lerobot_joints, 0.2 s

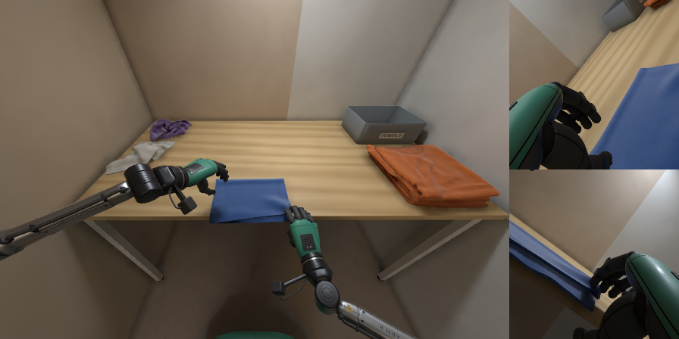R joints 4 46 -52 117 -72 -49 103, 446 -114 3, 76 10 -65, 64 10 76, 55, tips 15 12 124, 21 82 125, 4 82 125, -13 82 122, -27 84 110. L joints 47 62 -54 122 43 -36 25, 512 116 116, 33 -20 -92, -72 58 -38, 38, tips 15 -20 124, 21 -73 125, 4 -73 125, -13 -74 122, -28 -75 109. Torso joints 248. Base. Head 0 34. Camera 141 0 508, 75 0 -66, 0 -100 0
{"right_j1.pos": 3.8, "right_j2.pos": 45.8, "right_j3.pos": -51.9, "right_j4.pos": 117.4, "right_j5.pos": -72.1, "right_j6.pos": -49.2, "right_j7.pos": 102.5, "right_grip.pos": 57, "right_thumb_x.pos": 15.2, "right_thumb_y.pos": 12.4, "right_thumb_z.pos": 124.2, "right_index_x.pos": 21.4, "right_index_y.pos": 82.4, "right_index_z.pos": 125.0, "right_middle_x.pos": 4.2, "right_middle_y.pos": 82.4, "right_middle_z.pos": 124.9, "right_ring_x.pos": -12.7, "right_ring_y.pos": 82.0, "right_ring_z.pos": 122.0, "right_little_x.pos": -27.5, "right_little_y.pos": 84.0, "right_little_z.pos": 109.6, "left_j1.pos": 47.0, "left_j2.pos": 62.4, "left_j3.pos": -54.4, "left_j4.pos": 122.0, "left_j5.pos": 43.1, "left_j6.pos": -36.3, "left_j7.pos": 24.5, "left_grip.pos": 39, "left_thumb_x.pos": 14.8, "left_thumb_y.pos": -20.5, "left_thumb_z.pos": 124.3, "left_index_x.pos": 20.8, "left_index_y.pos": -73.1, "left_index_z.pos": 125.3, "left_middle_x.pos": 4.2, "left_middle_y.pos": -73.2, "left_middle_z.pos": 125.3, "left_ring_x.pos": -12.7, "left_ring_y.pos": -73.9, "left_ring_z.pos": 121.7, "left_little_x.pos": -27.6, "left_little_y.pos": -75.4, "left_little_z.pos": 109.1, "t1.pos": 247.7, "forward.pos": 0.0, "left.pos": 0.0, "turn_left.pos": 0.0, "pan.pos": 0.1, "tilt.pos": 34.5}

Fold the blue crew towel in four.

{"right_j1.pos": 3.3, "right_j2.pos": 44.8, "right_j3.pos": -52.4, "right_j4.pos": 115.5, "right_j5.pos": -76.8, "right_j6.pos": -50.7, "right_j7.pos": 106.2, "right_grip.pos": 55, "right_thumb_x.pos": 15.3, "right_thumb_y.pos": 13.2, "right_thumb_z.pos": 124.2, "right_index_x.pos": 20.3, "right_index_y.pos": 81.8, "right_index_z.pos": 126.0, "right_middle_x.pos": 4.9, "right_middle_y.pos": 79.7, "right_middle_z.pos": 125.4, "right_ring_x.pos": -12.7, "right_ring_y.pos": 82.2, "right_ring_z.pos": 122.0, "right_little_x.pos": -27.4, "right_little_y.pos": 83.9, "right_little_z.pos": 109.7, "left_j1.pos": 55.9, "left_j2.pos": 53.6, "left_j3.pos": -57.9, "left_j4.pos": 113.4, "left_j5.pos": 55.3, "left_j6.pos": -42.0, "left_j7.pos": 9.2, "left_grip.pos": 39, "left_thumb_x.pos": 14.9, "left_thumb_y.pos": -20.3, "left_thumb_z.pos": 124.3, "left_index_x.pos": 20.7, "left_index_y.pos": -73.7, "left_index_z.pos": 125.2, "left_middle_x.pos": 4.2, "left_middle_y.pos": -73.2, "left_middle_z.pos": 125.3, "left_ring_x.pos": -12.7, "left_ring_y.pos": -73.9, "left_ring_z.pos": 121.7, "left_little_x.pos": -27.6, "left_little_y.pos": -75.5, "left_little_z.pos": 109.1, "t1.pos": 246.3, "forward.pos": 0.0, "left.pos": -0.1, "turn_left.pos": 0.0, "pan.pos": 0.1, "tilt.pos": 34.4}
